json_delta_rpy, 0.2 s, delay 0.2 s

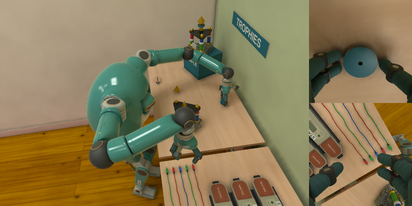R 430 -385 305, 1 1 -100, -97 22 -1, 50, tips 0 -34 146, 12 33 147, -12 33 147. L 594 305 17, 0 0 -100, 11 -99 0, 55, tips 0 37 146, 12 -36 147, -12 -36 146. Base. Camera 509 -874 1056, -26 70 -66, 96 24 -11

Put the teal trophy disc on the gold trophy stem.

{"left": {"grip": 0.25, "thumb": {"thumb_x": 0.0, "thumb_y": -2.2, "thumb_z": 0.0}, "index": {"index_x": 0.0, "index_y": 2.1, "index_z": 0.0}, "middle": {"middle_x": 0.0, "middle_y": 3.4, "middle_z": 0.1}}}
